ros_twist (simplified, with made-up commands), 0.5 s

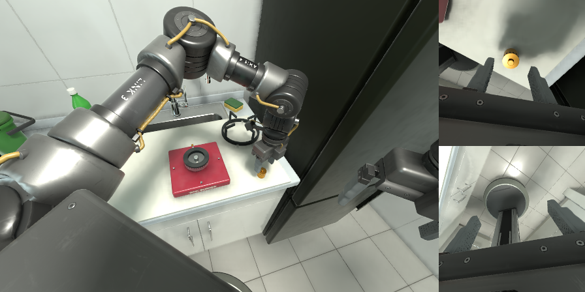R 356 -154 272, 0 0 -100, 0 -100 0, 110. L 519 71 80, 0 1 -100, 89 -45 0, 57. Base. Head 28 47. Camera 121 38 563, 61 32 -73, 47 -88 0

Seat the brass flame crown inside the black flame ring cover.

right_twist: {linear: {x: 0.000, y: 0.000, z: 0.000}, angular: {x: 0.00, y: 0.00, z: 0.00}}
right_gripper: {position: 0.110}
left_twist: {linear: {x: -0.003, y: 0.000, z: -0.050}, angular: {x: 0.00, y: 0.00, z: 0.00}}
left_gripper: {position: 0.057}
cmd_vel: {linear: {x: 0.000, y: 0.000}, angular: {z: 0.000}}
head: {pan: 0.00, tilt: 0.00}
